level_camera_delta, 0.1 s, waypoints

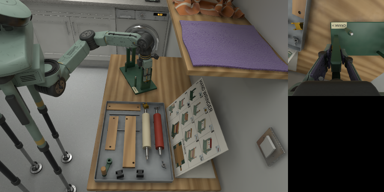R 61 769 933, 8 100 3, -42 0 91, 24. Base. Camera 890, 5 71 70, 100 -7 0

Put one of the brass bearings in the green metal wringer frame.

R500517500499499500476 B500499500
